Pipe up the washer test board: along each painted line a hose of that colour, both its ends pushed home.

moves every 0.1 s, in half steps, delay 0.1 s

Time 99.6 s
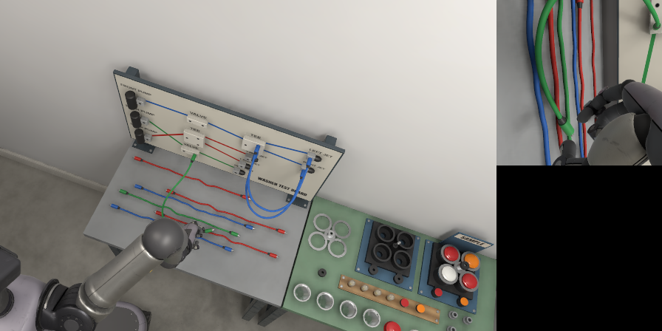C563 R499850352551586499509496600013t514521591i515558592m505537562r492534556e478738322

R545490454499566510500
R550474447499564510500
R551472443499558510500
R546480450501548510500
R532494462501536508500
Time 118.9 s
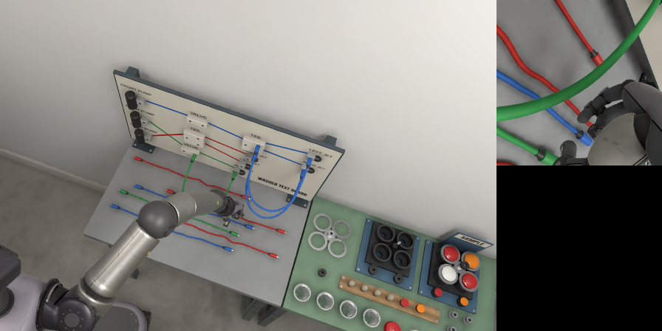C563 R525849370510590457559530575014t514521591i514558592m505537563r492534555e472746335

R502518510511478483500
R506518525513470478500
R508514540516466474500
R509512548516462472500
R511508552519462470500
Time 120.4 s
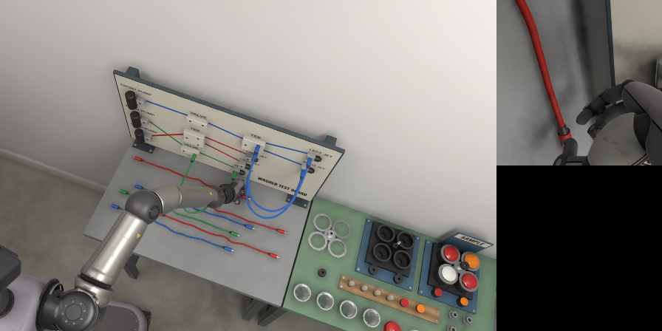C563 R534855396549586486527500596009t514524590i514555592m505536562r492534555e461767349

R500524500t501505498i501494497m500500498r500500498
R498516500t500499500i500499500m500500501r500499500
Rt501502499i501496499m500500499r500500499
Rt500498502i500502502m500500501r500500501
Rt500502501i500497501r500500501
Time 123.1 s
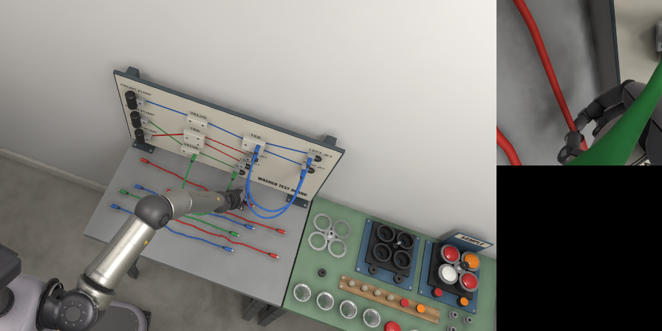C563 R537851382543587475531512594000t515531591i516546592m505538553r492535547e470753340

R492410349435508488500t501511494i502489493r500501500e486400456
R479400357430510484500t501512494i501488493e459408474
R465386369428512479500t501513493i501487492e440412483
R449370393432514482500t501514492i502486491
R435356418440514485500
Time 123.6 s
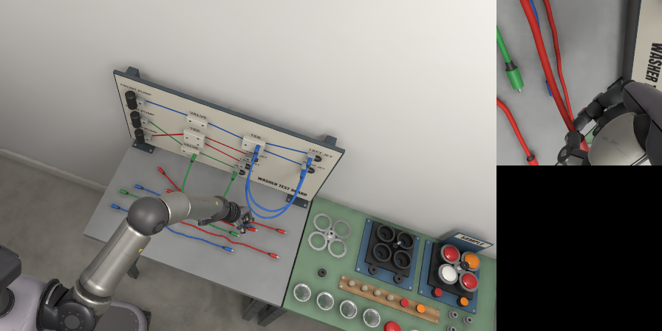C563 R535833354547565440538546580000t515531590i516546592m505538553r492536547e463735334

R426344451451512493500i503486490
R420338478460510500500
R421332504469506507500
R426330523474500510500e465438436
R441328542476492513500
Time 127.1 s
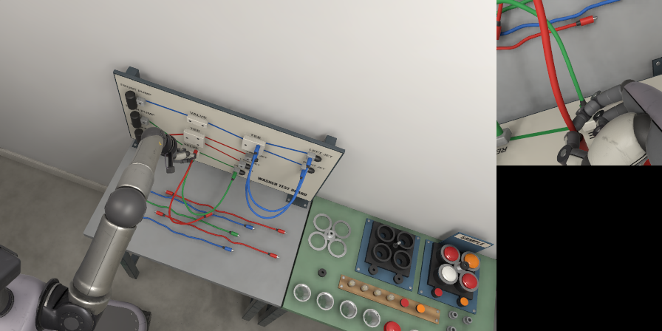C563 R490810408588545514453587516000t515530591i517546593m505538553r492537546e456733336

hold
hold
R496496497
R496494499
R495492505500504502500
R497492510
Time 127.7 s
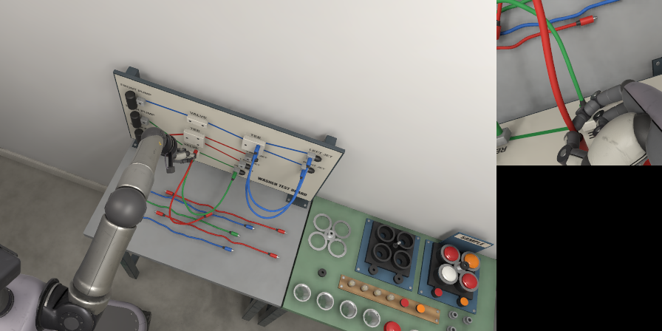C563 R490809408588545514453587516000t515530591i517546593m505538553r492537546e456733336

R498494514
R500496514500502502500
R502496512i500492495
R502496510
R502498510
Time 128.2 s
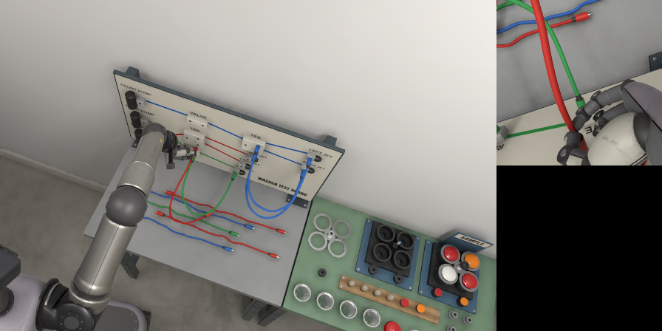C563 R491809410588546512452586517000t515530591i516546593m505538553r492537546e456735338

R500498512t501508496
R500498514t501510495i502490494
R500498514t501511494i502489493
Rt501513493i502488492
Rt501514492i502487491
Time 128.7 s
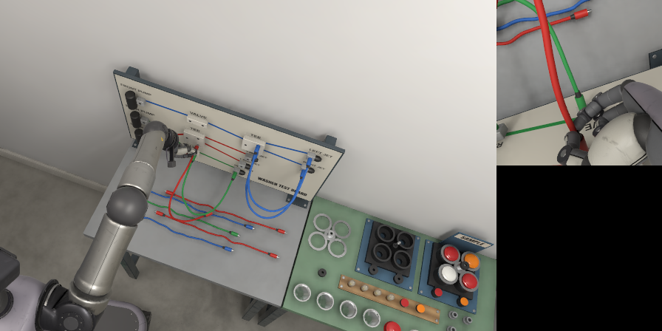C563 R491808411588546512453586517000t515530590i517545592m505538553r492537546e456736339

Rt501515491i502485490
hold
hold
hold
R504500517
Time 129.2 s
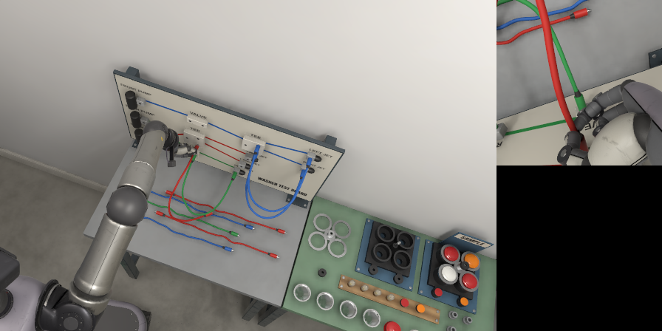C563 R491809412588546512452586517000t515531590i516545592m505538553r492537546e456736339

R507502523
R509504532
R509502538
R509502538
R506502529
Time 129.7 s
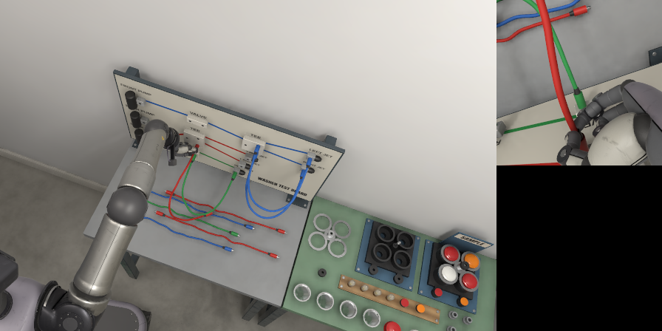C563 R492809413588546512452586517000t515530590i516545591m505538553r492537546e456740341

R500500516
R497500504
R495498495
R494498489
R496498489
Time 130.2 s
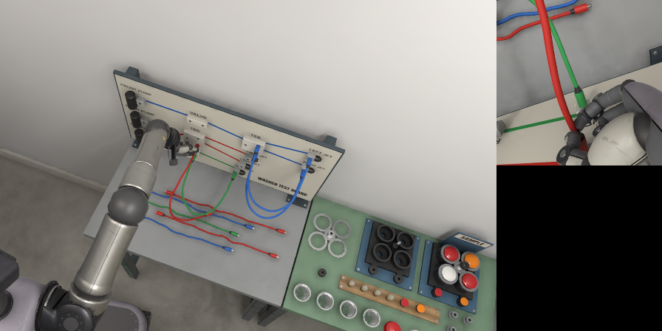C563 R492809413588546513452586517000t515530590i516545592m505538553r492537546e456737340

R495498491
Rt501514493i502488492
Rt501510496i502492495
Rt501511495i502490494
Rt501512494i502489493
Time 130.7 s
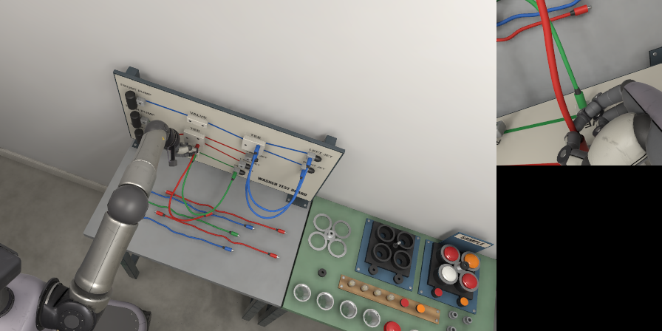C563 R492809412588546513452586517000t515530591i516545592m505538553r492537546e456736339

Rt502514493i503488492
Rt502514492i503487491
Rt501510495i502492494m500500502r500499502
Rt500501498i500501498m500499506r500499504
Rt500495500i499508499r500498507
Rt500494500i499509499m500499507r500499506
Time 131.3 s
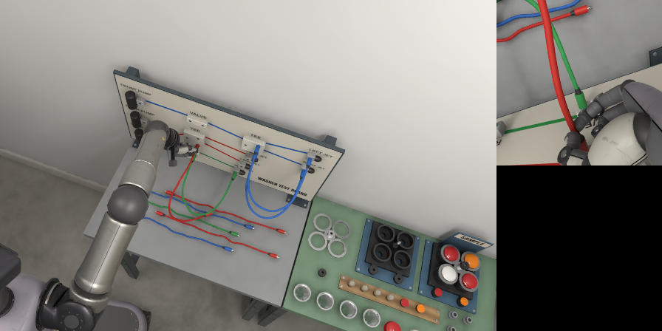C563 R492809412588546512452586517000t514529590i515547591m505537557r492535550e456736339

Rt500494500i499508500
Rt500497500i500503500m500499503r500499503
Rm500500502
Rt500501500
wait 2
R488492500t500496500i499503500
R479486503
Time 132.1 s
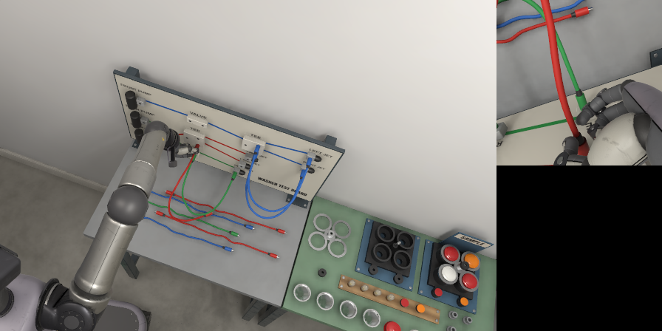C563 R492809412588546513452586517008t514525590i515554591m505537563r492534555e456736339

R471482504
R469480502502502500500
R471478494505506505500i500501500
R475474476510512512500
R490458442524522516500
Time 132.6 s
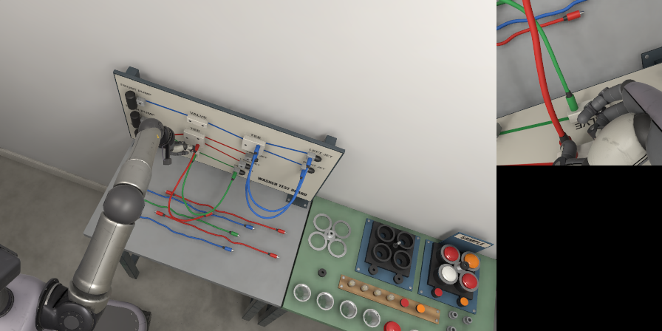C563 R487806412588547512452586519014t514521590i514558591m505537563r492534555e454733338

R510448404536534519500e528416395
R533468373546546517500
R549508360548556517500
R552562364544564517500
R550602378540568520500
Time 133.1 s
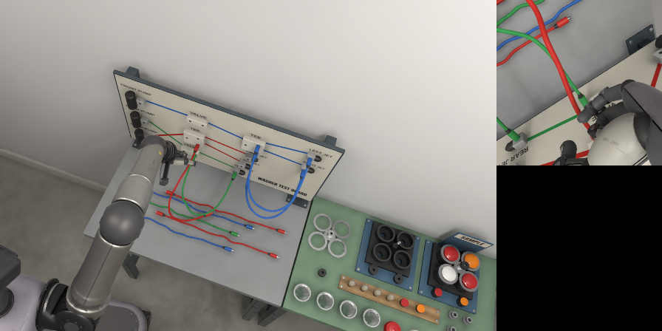C563 R492802393584554503452571551014t514521590i514558591m505537563r492534555e456719320

R545628389537566526500
R541634397539560534500
R541624403544550545500
R542606409549540552500
R540586421552530558500
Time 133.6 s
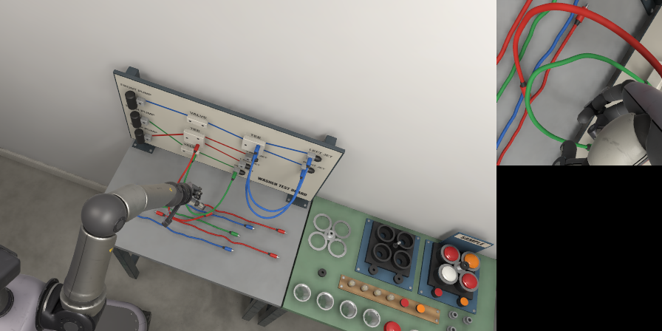C563 R500826372568572487467545583014t514521590i514558591m505537563r492534555e450723330

R538574433552520558500
R530564450547514553500
R521558467540508546500e647560396
R511548481529506537500e607558421
R505538491519504525500e573550446
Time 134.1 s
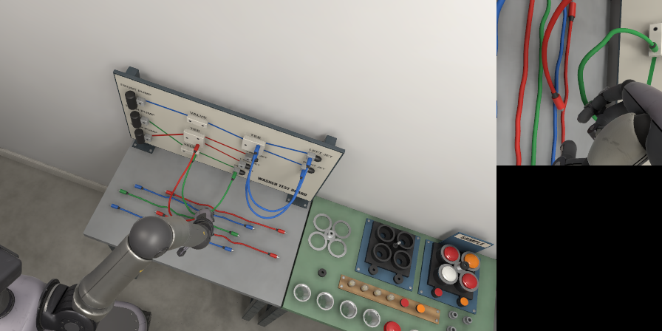C563 R506841361538592506470506595014t514521590i514558591m505537563r492534555e478732314

R503524496
R500512500505502507500
hold
hold
hold
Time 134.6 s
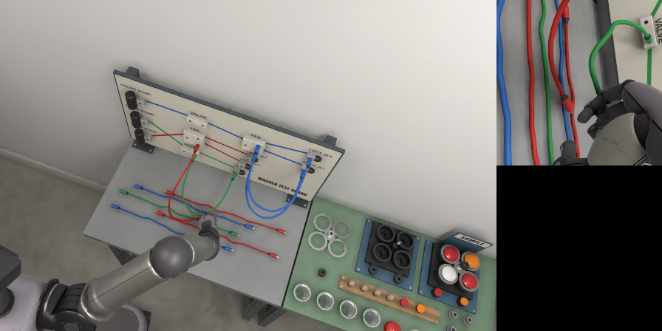C563 R507845361529595512471497596014t514521590i514558591m505537563r492534555e483736310

hold
hold
hold
R498500502
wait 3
R494508501502496498500
R489520504502492498500
R485532518505488497500
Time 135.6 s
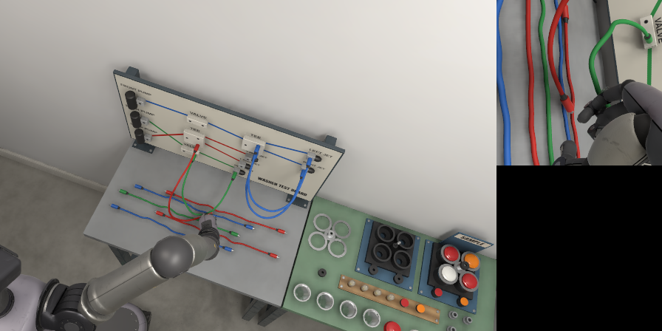C563 R506846361530595512470497595014t514521590i514558591m505537563r492534555e484737311

R485540532507484497500
R486536551507482497500
R487528561507484497500
R488518567505488497500
R486512567
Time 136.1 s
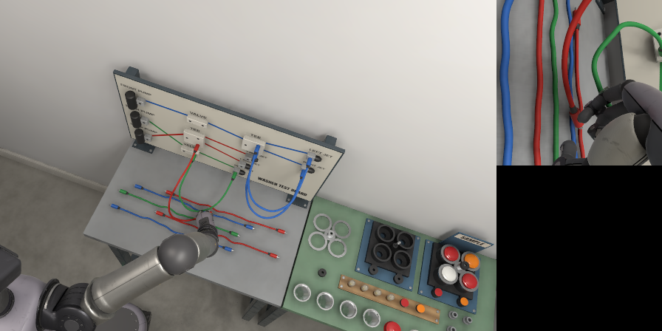C563 R504852369530594519461494592014t514521590i514558591m505537563r492534555e486745315

R488506557
R488504541t500504500i500496500
R490510525i500495500
R492520511t500504500
R495526503t500503500
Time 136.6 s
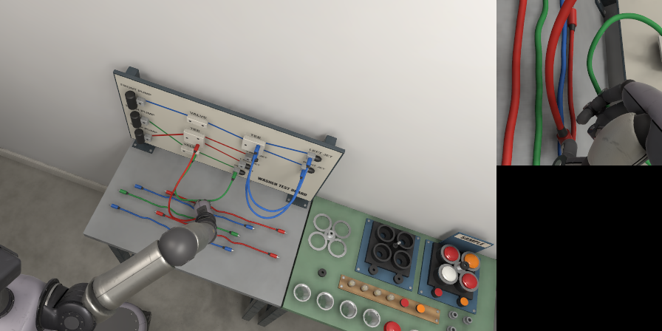C563 R502855378530593520459494591009t514524590i515554591m505537563r492534555e485748320

R496524501t500499500i500500501
Rt500500499i500497499m500500499
R496508499t500504498i501493497m500500497r500500498
Rt500502500i500499500m499500500r499500500
Ri500499500r500500499
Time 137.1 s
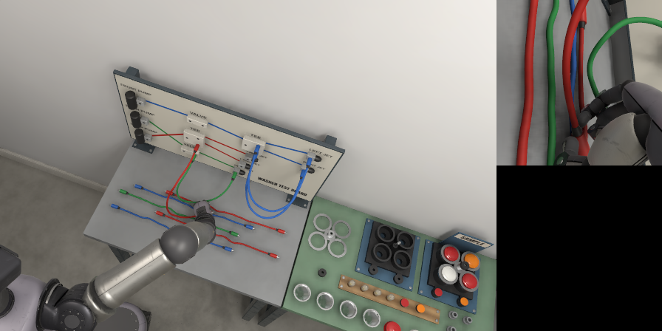C563 R502858378530593520459493591004t514526589i515549590m506537561r492534555e486751321

Rt501504499i501496499m500500499r500500499
Rt501508497i501493497m500500497r500500497
Rt501509496i501491496
Rt501509497i501492497m500500497r500500498
Rt501508497m500500497r500500498
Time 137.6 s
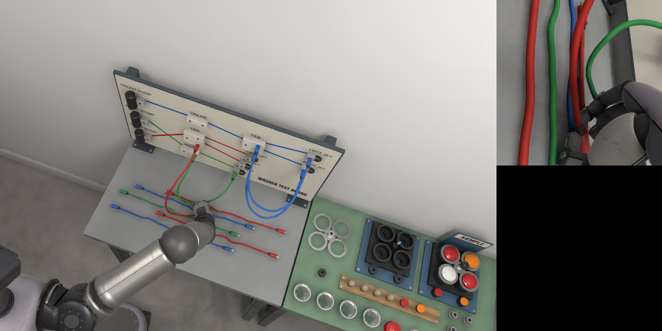C563 R502858378530593520459493591000t515529589i516548590m505536559r491534552e486751321

Ri502492497r500500498
Rt501508497i502492497m500500497r500500498
Rt500506498i501494498r500501498
Rm500500498r500501498
Rt500507497i499494498m500501498r500501498
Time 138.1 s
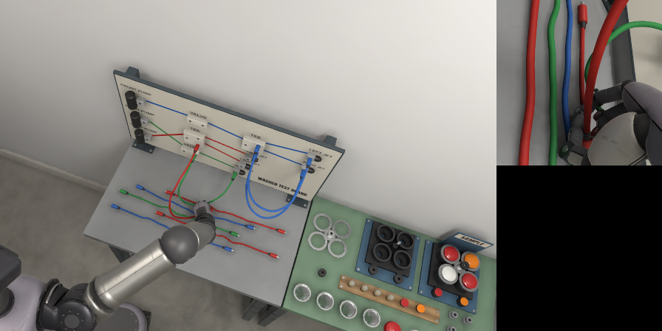C563 R502858378530593520459493591000t516535588i519542589m505536555r491534549e486751321

hold
Ri499494497r500501499
Rt501508496i500493496r500501499
hold
Rt502508496
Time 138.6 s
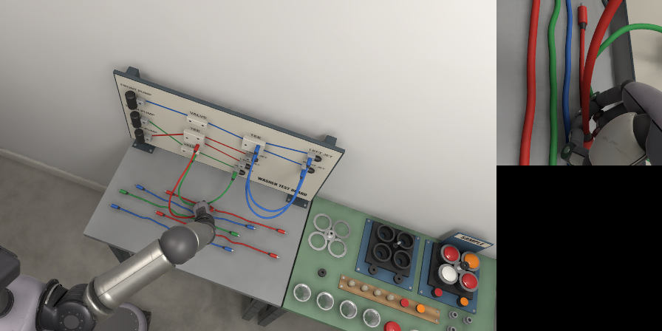C563 R502858378530593520459493591000t514535589i517542590m505537553r491536547e486751321

hold
Ri501493496
Rt501502499i500499499m500500502r500499502
Rt501493501i499509501m500500505r500499504
Rt500487502i497515502m500501507r500500506
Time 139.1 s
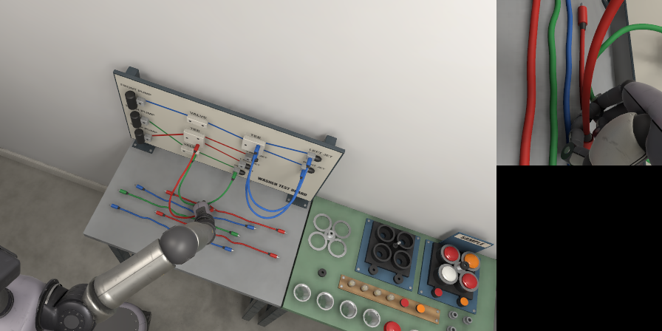C563 R502858378530593520459493591000t514534589i517542590m505537554r491535548e486751321

Ri497516502m500500508r500500506
Ri497515502m500498506r500499505
Ri498512502m500499504
Rm500500501
R500498502t500499500
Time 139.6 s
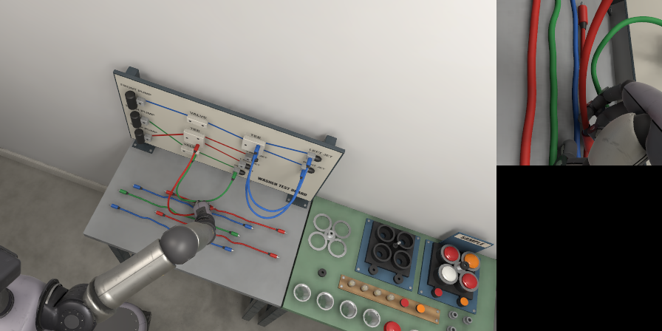C563 R502858378530593520459493591014t514522591i514560591m505536563r491534555e486751321

R500490500
R500480500i499502501e502486486
R500472500i499500501
R501470496i500498501
R505478482i500497500
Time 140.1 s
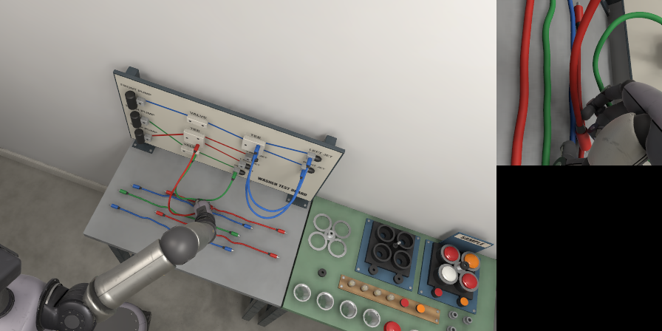C563 R502856378530593520459493591016t514521591i513563592m505537563r491534555e486749320

R507486465i500497500
R508492447i500497500
R506494432i500498500
R501494427i500498499
R496494429
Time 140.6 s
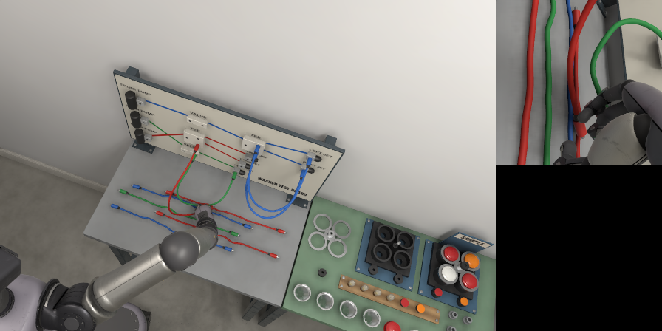C563 R504853370530593520459493591014t514521591i514558592m505537563r491534555e487745314

R494494443
R494496459
R496498475500500500500
hold
hold
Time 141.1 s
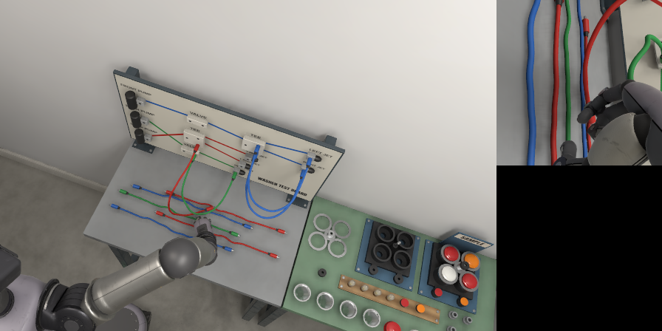C563 R503853361530593520459493591013t514521591i514558592m505537563r491534555e487743311

hold
hold
R500492500498506500500
R504484501494512499500
R514474502486524498500
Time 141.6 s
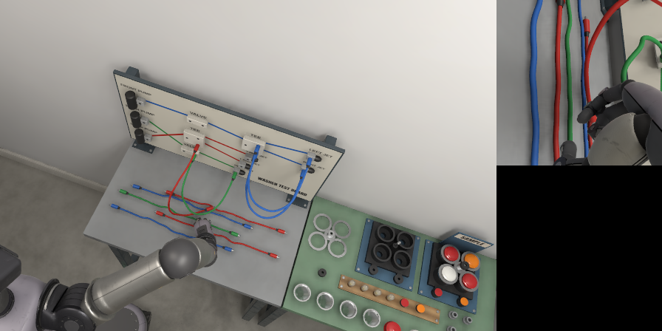C563 R503852360530593519461494592013t514521591i514558592m505537563r491534555e486742312

R522468501482532497500
R530468500478538497500
R535472499478538499500
R533478499482532499500
R529484498488522498500
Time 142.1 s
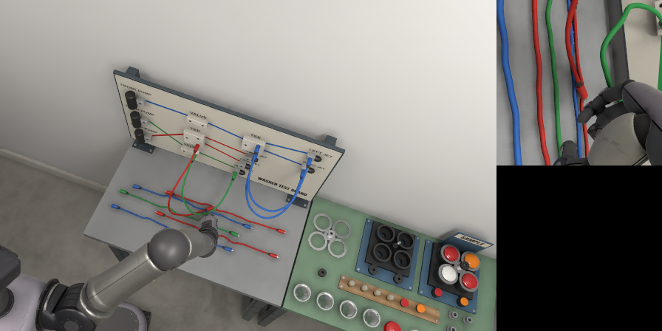C563 R509847360533594500482507598013t514521591i514558592m505537563r491534555e481736315

R519490497
hold
hold
R500498500
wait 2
R487506504502492502500
